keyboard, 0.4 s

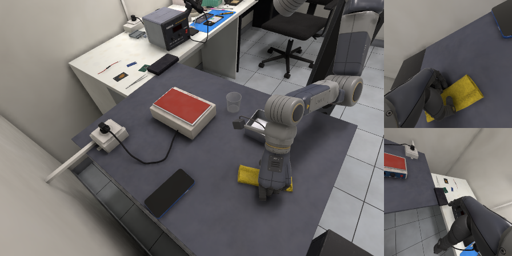R 48 310 962, 0 100 0, -99 0 -10, 96, tips 15 -12 123, 21 106 124, 4 106 125, -13 107 122, -28 104 102. L 134 573 248, 2 100 8, 25 -8 96, 12, tips 17 -28 106, 18 -66 107, 6 -43 74, -10 -40 66, -22 -39 59. Camera 570, -10 76 64, 99 13 0

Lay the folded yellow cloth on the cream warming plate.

L> d1 f1 w4 x9 thumb 0 -5 -1 index 1 4 -1 middle 0 0 -4 ring 0 0 -3 little 1 -1 -2
